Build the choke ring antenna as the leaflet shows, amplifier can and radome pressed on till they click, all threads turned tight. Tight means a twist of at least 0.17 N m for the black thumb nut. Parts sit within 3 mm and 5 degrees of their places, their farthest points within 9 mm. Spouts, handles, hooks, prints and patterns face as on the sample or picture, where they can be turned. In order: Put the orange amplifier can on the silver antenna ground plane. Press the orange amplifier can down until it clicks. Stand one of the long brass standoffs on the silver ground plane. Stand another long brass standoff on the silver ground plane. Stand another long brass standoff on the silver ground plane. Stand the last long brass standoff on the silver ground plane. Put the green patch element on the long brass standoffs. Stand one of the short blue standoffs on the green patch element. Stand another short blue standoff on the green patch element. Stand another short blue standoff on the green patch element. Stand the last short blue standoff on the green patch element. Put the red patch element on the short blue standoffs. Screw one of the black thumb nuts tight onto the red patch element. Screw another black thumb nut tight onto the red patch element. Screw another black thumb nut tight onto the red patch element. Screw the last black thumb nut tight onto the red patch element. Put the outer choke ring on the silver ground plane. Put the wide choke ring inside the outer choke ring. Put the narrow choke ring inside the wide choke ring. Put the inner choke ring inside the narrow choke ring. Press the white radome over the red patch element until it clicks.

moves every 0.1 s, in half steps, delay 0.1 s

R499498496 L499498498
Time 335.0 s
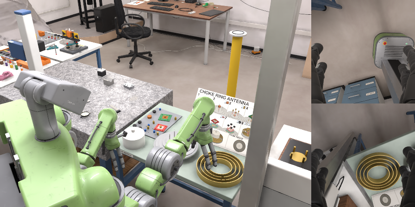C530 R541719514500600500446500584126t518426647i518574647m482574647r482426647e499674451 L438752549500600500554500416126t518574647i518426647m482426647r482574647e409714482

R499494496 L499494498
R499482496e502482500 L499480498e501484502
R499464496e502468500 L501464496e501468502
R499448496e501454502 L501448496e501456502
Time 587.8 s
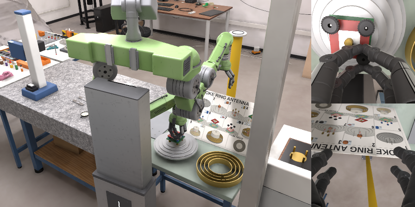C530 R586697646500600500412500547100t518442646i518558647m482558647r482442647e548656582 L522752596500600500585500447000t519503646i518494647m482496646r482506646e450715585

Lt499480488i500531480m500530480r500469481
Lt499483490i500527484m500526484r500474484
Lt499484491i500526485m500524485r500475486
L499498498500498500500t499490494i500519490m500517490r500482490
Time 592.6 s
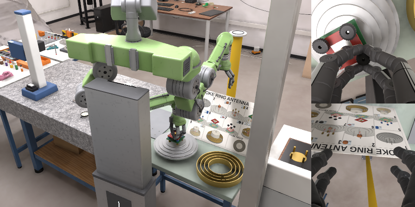C530 R586697646500600500412500547100t518442646i518558647m482558647r482442647e548656582 L522752596500600500536500407000t519505646i518495646m482495646r482506647e446696584

L498500500500622500500t500482490i500526484m500527484r500472483
L497498497500624500500t500480489i500529482m500529482r500469481
L497498497500624500500t499478487i500532479m500532479r500466478
Re502500500 L498500500500624500500t499478486i500533477m500533477r500465476e508524502
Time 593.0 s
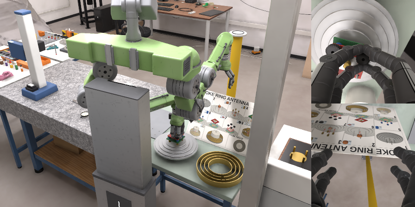C530 R586697646500600500412500547100t518442646i518558647m482558647r482442647e548656582 L522752596500600500453500412000t519504646i518495646m482496646r482505647e446701584

L498498500500624500500
L496498499500624500500
L496498499500624500500i500533478r500466477
L498500500500624500500
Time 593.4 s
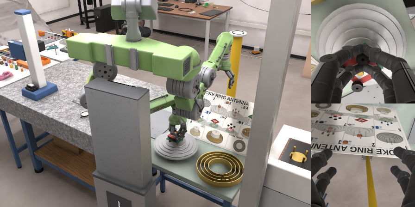C530 R586697646500600500412500547100t518442646i518558647m482558647r482442647e548656582 L522752596500600500402500479000t518504645i518495646m482496646r482505646e447705584

Re502500500 L498498500500622500500e510522502
L496498499502624500500
L496500499502624500500
L498500500500624500500
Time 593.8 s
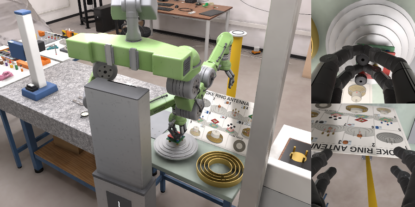C530 R586697646500600500412500547100t518442646i518558647m482558647r482442647e548656582 L522752596500600500421500562000t518504645i518495646m482496646r482505646e448709584

L498498500500624500500
L496498499500624500500e506504501
L496498499500622500500e504498501
L498498500500622500500e502496500
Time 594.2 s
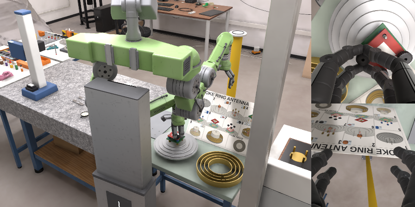C530 R586697646500600500412500547100t518442646i518558647m482558647r482442647e548655582 L522752596500600500496500600000t518504645i518495646m482496646r482505646e449712584

L496500499500624500500
L496498499500624500500
L496498499500624500500
L496498499500624498500
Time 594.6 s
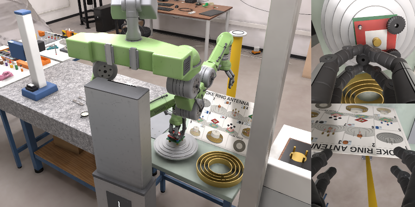C530 R586697646500600500412500547100t518442646i518558647m482558647r482442647e548655582 L522752596500600499574501567000t518504645i518495646m482496646r482505646e449712584

L498498500500622498500
L496498499500622500500
L496498499500624500500
L498498500500624500500
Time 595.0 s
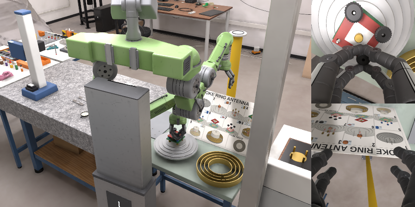C530 R586697646500600500412500547100t518442646i518558647m482558647r482442647e548655582 L522752596500600500600500498000t518504645i518495646m482496646r482505646e450715585

L498500500500616500500
L496500499500574498500
L496498499500530498500
Lt500481489i500530481m500530481r500469480
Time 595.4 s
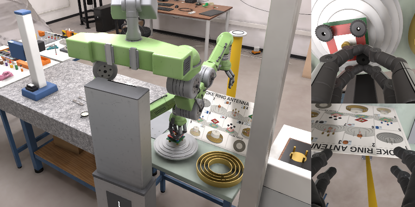C530 R586697646500600500412500547100t518442646i518558647m482558647r482442647e548655582 L522752596500600500570500429000t518504645i518495646m482496646r482505646e451717585

Lt500483490i500527483m500527483r500472482
Lt500485492i500524486m500524486r500475485
L498498500500498500500t500490495i500517491m500517491r500482490
L498498500500488500500t500501499i500503497m500503497r500496497
L496500499500448500500t500508501i500493500m500492500r500506500
L496500499500406500500i500492501m500492501r500507500e492474498
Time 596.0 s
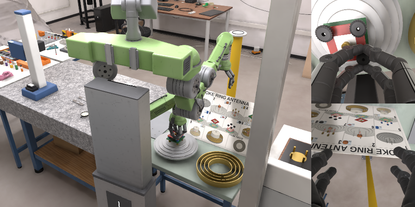C530 R586697646500600500412500547100t518442646i518558647m482558647r482442647e548655582 L522752596500600500572500431000t519506646i518495646m482495646r482506647e451717585

L499500498500382500500i500493501m500493501e488460499
L499498498500376500500
L496500499500376500500i500497501
L498498500500374500500i500499500
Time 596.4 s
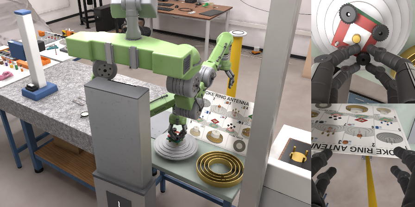C530 R586697646500600500412500547100t518442646i518558647m482558647r482442647e548655582 L522752596500600500599500488008t519512647i518488646m482488647r482512646e449711584

L498498500500376500500
L499498498500376500500
L498500500502376500500
L496500501502374500500t500501500
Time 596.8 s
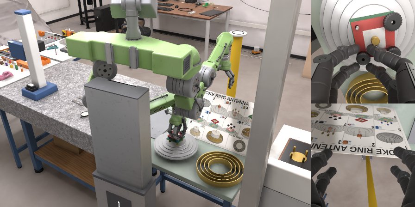C530 R586697646500600500412500547100t518442646i518558647m482558647r482442647e548655582 L522752596500600499573500569010t519513647i518487646m482487647r482513647e448707584

L496498499500376500500
L498498500500376500500
L498500500500376500500
L499500498500374498500
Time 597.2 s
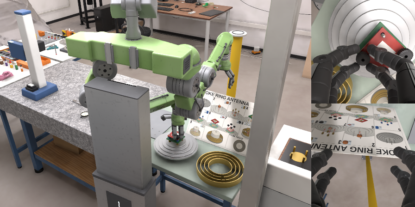C530 R586697646500600500412500547100t518442646i518558647m482558647r482442647e548655582 L522752596500600500483500599011t518514647i518487646m482487647r482513647e447702584

L499498498500376498500
L499498498500376500500
L498500500500376500500e502492500
L496500499500376500500r500502501
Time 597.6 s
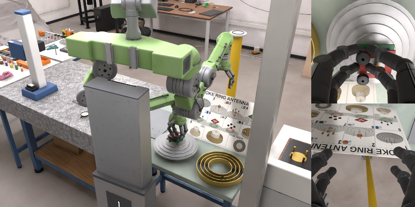C530 R586697646500600500412500547100t518442646i518558647m482558647r482442647e548655582 L522752596500600500413500549011t518514647i518487646m482487647r482511646e446698584

L498498500500376500500
L498498500500374500500e502492500
L499500498500376500500e500502500
L499498498500376498500e500504500
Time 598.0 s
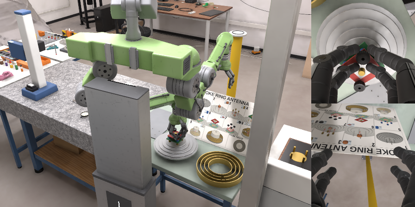C530 R586697646500600500412500547100t518442646i518558647m482558647r482442647e548655582 L522752596499600500407500464011t518514647i518487646m482487647r482513647e446696584

L499496498500376498500e500498500
L496500499500374500500e500500500
L496500501500374500500e502500500
L498500500500376500500e502502500
